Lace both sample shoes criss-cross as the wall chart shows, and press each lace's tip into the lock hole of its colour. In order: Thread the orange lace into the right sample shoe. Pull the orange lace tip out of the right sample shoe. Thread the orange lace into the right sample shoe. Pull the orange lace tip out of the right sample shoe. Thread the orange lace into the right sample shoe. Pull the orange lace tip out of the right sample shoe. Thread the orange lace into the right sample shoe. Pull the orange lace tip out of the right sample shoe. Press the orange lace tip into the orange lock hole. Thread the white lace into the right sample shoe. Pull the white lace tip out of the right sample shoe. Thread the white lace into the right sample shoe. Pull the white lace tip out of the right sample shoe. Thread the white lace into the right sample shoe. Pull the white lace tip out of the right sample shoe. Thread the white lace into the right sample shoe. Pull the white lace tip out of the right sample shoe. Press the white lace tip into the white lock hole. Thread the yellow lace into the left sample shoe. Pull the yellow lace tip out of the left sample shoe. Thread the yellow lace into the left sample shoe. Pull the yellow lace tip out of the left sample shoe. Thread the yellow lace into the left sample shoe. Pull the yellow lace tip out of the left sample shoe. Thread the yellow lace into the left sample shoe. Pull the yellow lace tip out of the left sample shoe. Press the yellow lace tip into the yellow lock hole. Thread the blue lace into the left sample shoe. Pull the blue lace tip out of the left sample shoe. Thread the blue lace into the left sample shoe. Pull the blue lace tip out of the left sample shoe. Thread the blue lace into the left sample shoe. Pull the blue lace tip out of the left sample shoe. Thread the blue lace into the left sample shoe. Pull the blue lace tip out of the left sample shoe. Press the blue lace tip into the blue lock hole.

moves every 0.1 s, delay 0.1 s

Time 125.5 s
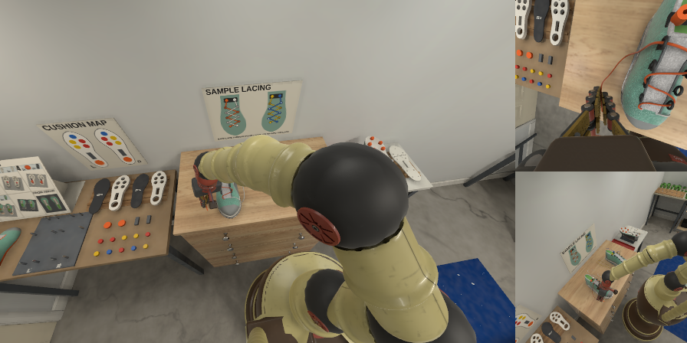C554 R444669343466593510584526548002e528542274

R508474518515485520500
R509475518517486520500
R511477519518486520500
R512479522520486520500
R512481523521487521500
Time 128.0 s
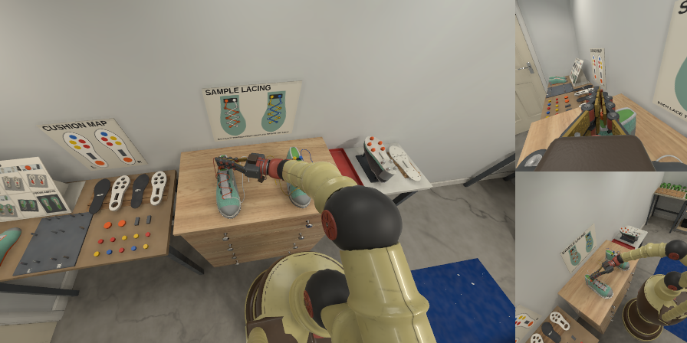C554 R459649375405514527527501596002e539570281

hold
hold
hold
hold
hold
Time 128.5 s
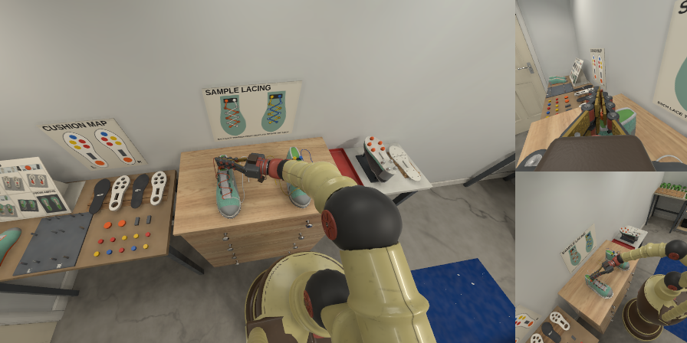C554 R459649375405514526527501596002e539570281

hold
hold
hold
hold
hold
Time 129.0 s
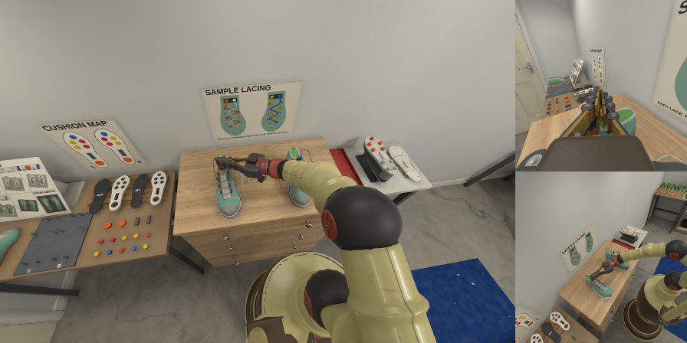C554 R459649375405514526527501596002e539570281

hold
R501500499
R501501499
R502503499
R502504499
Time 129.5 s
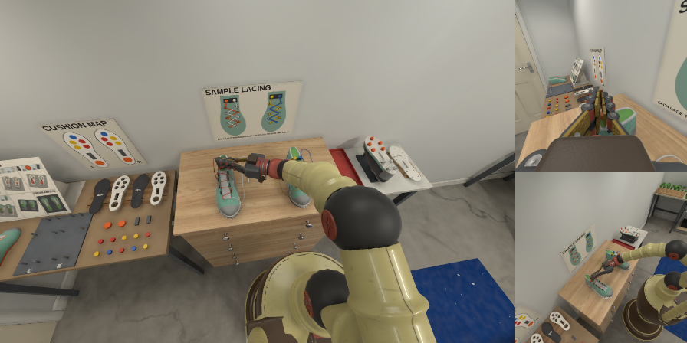C554 R459650375405514526527501596002e539570282

R502504499
R501503500
R501503500
R502503499
R503502499
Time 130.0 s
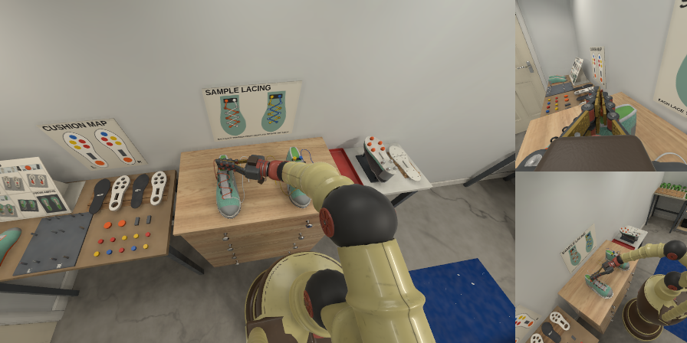C554 R459653375405514526527501596002e539572283

R503501499
R502501499
R501501499
R501502499
hold
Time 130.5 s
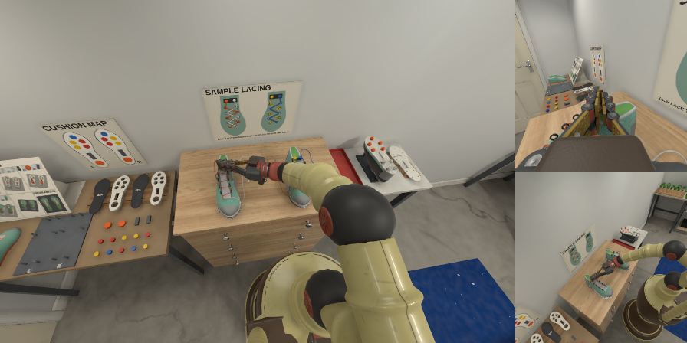C554 R459654375405514527527501596002e539572284

R502501499
hold
hold
R501501499500500500514
R501501499500500500512
hold
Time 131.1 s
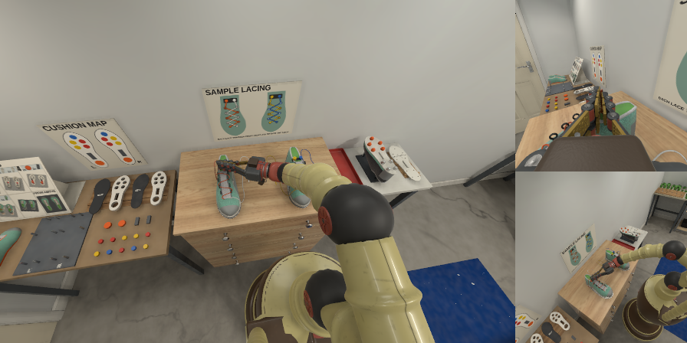C554 R459654375404513527527500596005e539573284

hold
R501499500
hold
R505497498
R514493494499500499500
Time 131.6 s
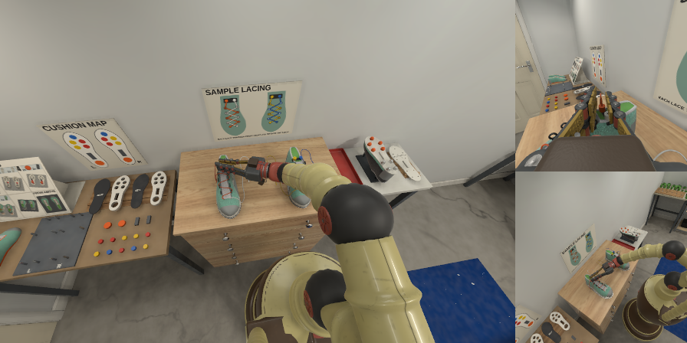C554 R460655375405514526527501596018e539572284

R520488493496501497500
R519481494488503491500
R513478495480504485500
R508476497476505482500
R506478499475507481500
